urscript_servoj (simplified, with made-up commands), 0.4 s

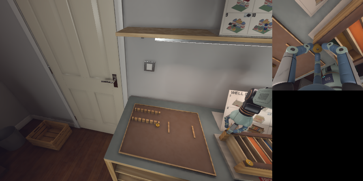R joints 23 41 75 3 60 134, 548 -234 994, -1 1 -100, -93 -37 1, 28, tips 0 -23 147, 19 11 147, -19 11 146. Torso joints 307. Base. Camera 54 229 1574, 78 18 -60, 22 -98 0
servoj([0.4030, 0.7111, 1.3069, 0.0463, 1.0459, 2.3368])
rq_move(205)
set_thumb([0.000, -0.023, 0.147])
set_index([0.019, 0.011, 0.147])
set_middle([-0.019, 0.011, 0.146])
set_torso([0.307])
set_base([0.000, 0.000, 0.0000])

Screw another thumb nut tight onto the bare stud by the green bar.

servoj([0.4015, 0.7175, 1.2930, 0.0432, 1.0635, 1.4563])
rq_move(189)
set_thumb([0.000, -0.027, 0.146])
set_index([0.024, 0.013, 0.147])
set_middle([-0.022, 0.013, 0.146])
set_base([0.000, 0.000, -0.0002])
